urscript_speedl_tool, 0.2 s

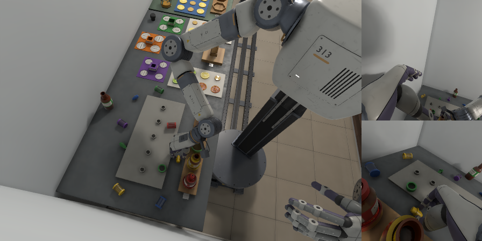R 31 841 252, -2 97 -25, -100 -1 6, 6, tips 15 32 125, 15 62 126, 6 43 74, -10 40 66, -21 39 60. L 296 446 52, -57 52 63, 82 41 40, 96, tips 15 11 123, 21 -104 125, 4 -104 125, -13 -105 122, -28 -103 103. Base. Camera 860, 4 89 45, 100 -5 0

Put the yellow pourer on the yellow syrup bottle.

speedl(in_tool([0.000, -0.002, 0.010, 0.00, 0.00, 0.00]), a=5) # right
rq_move(255) # right
set_thumb([0.001, 0.017, 0.000]) # right
set_index([0.006, -0.023, 0.000]) # right
set_middle([0.000, 0.000, 0.000]) # right
set_ring([0.000, 0.000, 0.000]) # right
set_little([0.000, 0.000, 0.000]) # right
speedl(in_tool([0.000, 0.000, 0.000, 0.00, 0.00, 0.00]), a=5) # left
rq_move(0) # left
set_thumb([0.000, 0.000, 0.000]) # left
set_index([0.000, 0.000, 0.000]) # left
set_middle([0.000, 0.000, 0.000]) # left
set_ring([0.000, 0.000, 0.000]) # left
set_little([0.000, 0.000, 0.000]) # left
set_base([0.000, 0.000, 0.00])
